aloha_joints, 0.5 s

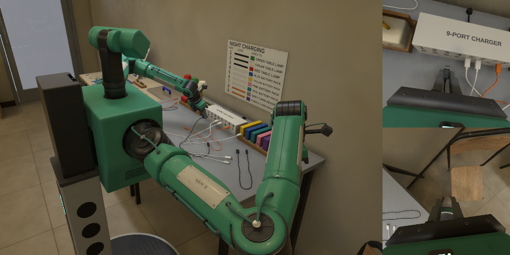R joints 122 90 -101 125 -91 102 -112, 427 -485 217, 21 -14 -97, -57 -82 0, 25. L joints 106 54 -118 109 66 -56 65, 649 294 61, 49 0 -87, 0 -100 0, 15. Torso joints 536. Base. Camera -223 -883 723, 49 74 -45, 83 -55 1
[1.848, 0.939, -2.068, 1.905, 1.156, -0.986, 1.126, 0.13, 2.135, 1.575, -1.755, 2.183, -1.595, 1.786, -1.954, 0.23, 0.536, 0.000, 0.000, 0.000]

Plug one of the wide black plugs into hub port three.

[1.831, 0.932, -2.068, 1.889, 1.147, -0.972, 1.124, 0.00, 2.135, 1.575, -1.755, 2.184, -1.595, 1.787, -1.954, 0.23, 0.536, 0.000, 0.000, 0.000]
